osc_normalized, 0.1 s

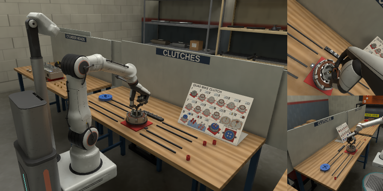R 526 139 123, -14 -1 -99, 99 6 -14, 7, tips 24 46 155, 25 86 157, 9 64 89, -14 61 80, -31 59 72. Base. Camera -380 -932 755, 62 69 -36, 75 -66 2

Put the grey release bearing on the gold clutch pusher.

[0.001, 0.002, -0.027, 0.000, 0.000, 0.000, 1.00, 0.000, 0.000, 0.000, 0.000, 0.000, 0.000, 0.000, 0.000, 0.000, 0.000, 0.000, 0.000, 0.000, 0.000, 0.000, 0.000, 0.000, 0.000]
